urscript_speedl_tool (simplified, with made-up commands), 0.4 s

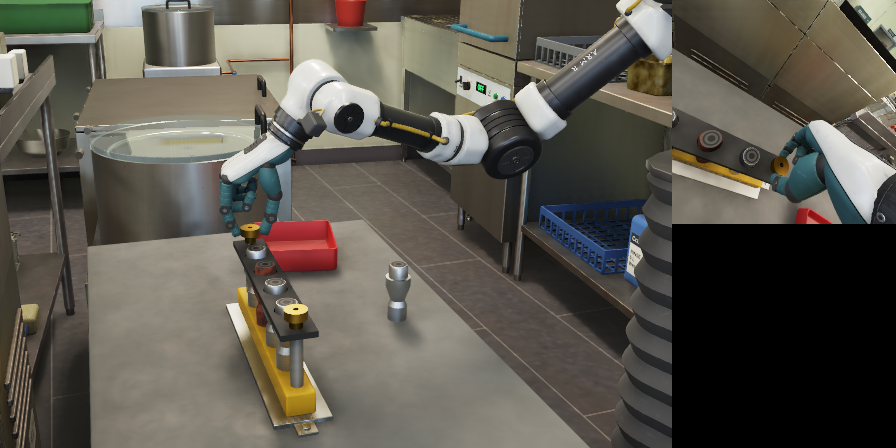R -125 398 1091, 0 100 0, -99 0 -14, 14, tips 16 26 124, 15 66 125, 6 43 74, -10 40 66, -21 39 59. Base. Camera 538, 0 34 94, 100 0 0

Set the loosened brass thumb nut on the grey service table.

speedl(in_tool([-0.001, 0.002, 0.001, -0.01, -0.01, -1.52]), a=5)
rq_move(255)
set_thumb([0.000, 0.021, -0.004])
set_index([0.002, -0.022, -0.006])
set_middle([0.000, 0.000, -0.006])
set_ring([0.000, 0.003, -0.005])
set_little([-0.001, 0.001, -0.004])
set_base([0.000, 0.000, 0.000])
